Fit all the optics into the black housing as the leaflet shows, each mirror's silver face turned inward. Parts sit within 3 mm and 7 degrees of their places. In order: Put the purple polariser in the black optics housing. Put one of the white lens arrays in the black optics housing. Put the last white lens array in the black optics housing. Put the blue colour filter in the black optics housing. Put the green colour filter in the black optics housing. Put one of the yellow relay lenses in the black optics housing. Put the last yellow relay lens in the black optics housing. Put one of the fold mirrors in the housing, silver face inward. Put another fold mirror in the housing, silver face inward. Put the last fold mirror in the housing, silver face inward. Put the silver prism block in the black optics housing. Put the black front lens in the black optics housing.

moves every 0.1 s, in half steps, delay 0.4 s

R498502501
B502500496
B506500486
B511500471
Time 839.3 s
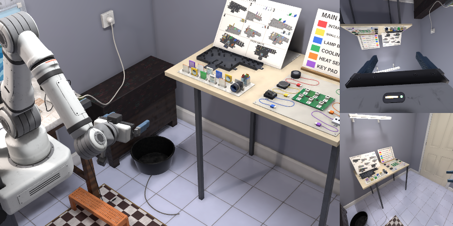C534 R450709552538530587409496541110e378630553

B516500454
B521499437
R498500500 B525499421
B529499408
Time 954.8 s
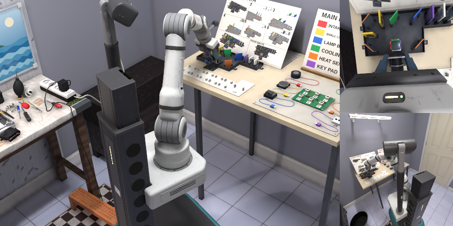C534 R532775767528591531573501431045e489686669

R498514501
R500514502
R500514502
R498514501
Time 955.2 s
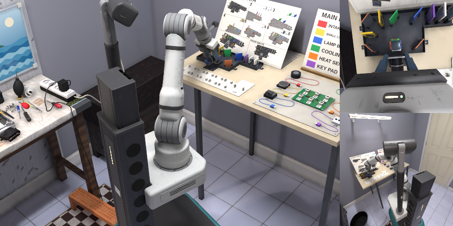C534 R532776767528591531573501431045e489686669

R498514501
R498512501
R498510501
hold
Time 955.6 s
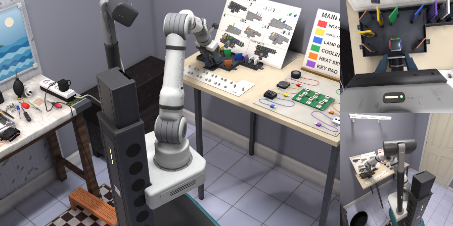C534 R532778767528591531573501431045e489687670

hold
R500506502500500500510
hold
hold
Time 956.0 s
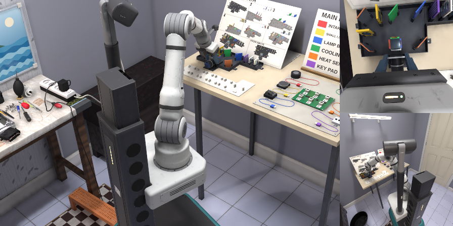C534 R532780767528591531573501431045e490687671

hold
R498496501
R498490501
R500472500
R500448500
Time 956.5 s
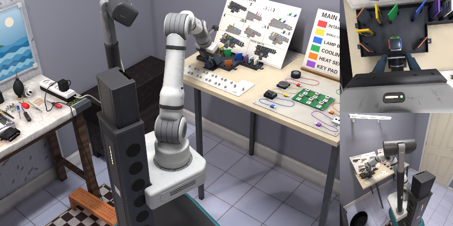C534 R532780767528591531573501431055e490687671

R499428496
R500420490
R502416484498500500540
R503416480498500500540
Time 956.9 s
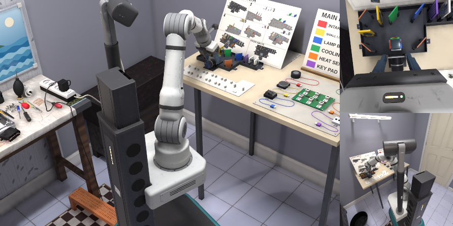C534 R532777766528591531573501431055e489687670

R503418480500502502540
R502422482500502502540
R501440488498500500534
R499464494
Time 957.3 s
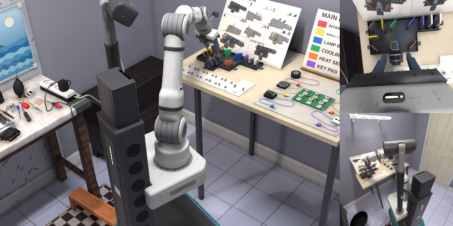C534 R532760764528591531573501431058e487684663

R500484500
hold
hold
hold
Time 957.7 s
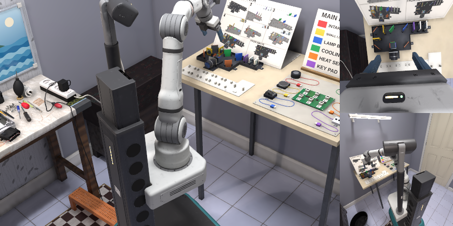C534 R532743760528591531572501431094e486682657

hold
hold
hold
hold
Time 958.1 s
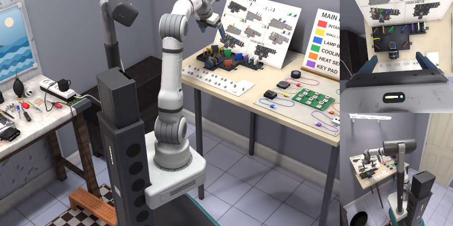C534 R533741759528591530572501431110e486682656

hold
hold
hold
hold
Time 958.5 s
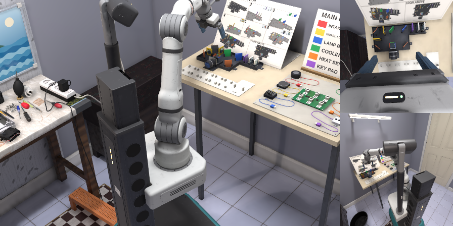C534 R533741759528591530572501431110e486682656

hold
hold
hold
hold
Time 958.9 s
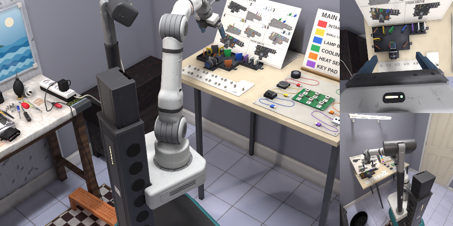C534 R533741759528591530572501431110e486682656

done
